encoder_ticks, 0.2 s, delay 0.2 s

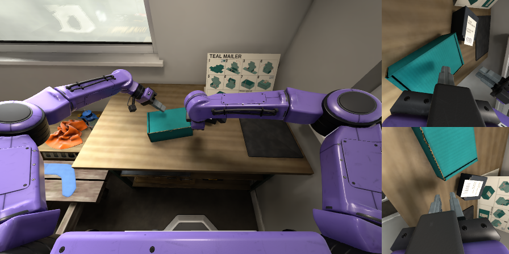R joints 105 24 74 105 -78 -91 23, 524 -32 152, 42 -4 -91, 91 -4 42, 24. L joints 105 34 56 66 -4 -71 2, 626 141 145, 1 -67 -75, -40 -69 61, 0. Torso joints 727. Base. Head 0 52. Camera 125 0 636, 62 0 -79, 0 -100 0
3245,2321,2893,3241,1166,1018,2310,24,3238,2435,2685,2795,2002,1240,2075,0,727,0,0,2048,2047,2640

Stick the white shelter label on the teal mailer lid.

3246,2310,2838,3270,984,1036,2420,24,3270,2449,2683,2849,1888,1287,1915,0,728,0,0,2048,2048,2640
